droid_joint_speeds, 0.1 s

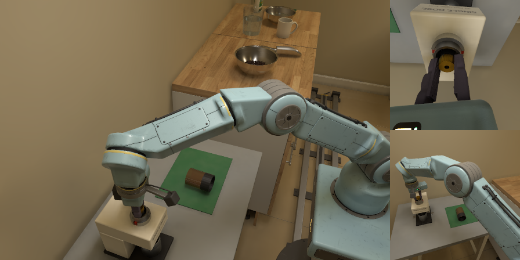R joints -29 53 12 52 -36 90 -4, 614 379 203, 1 1 -100, -29 96 0, 22. Torso joints 512. Base. Camera 340 717 813, 27 -71 -65, -94 -35 0

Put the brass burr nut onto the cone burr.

[-0.16, 0.06, -0.44, -0.17, 0.30, 0.09, 1.84, 1.00, 0.000, 0.000, 0.000, 0.00]
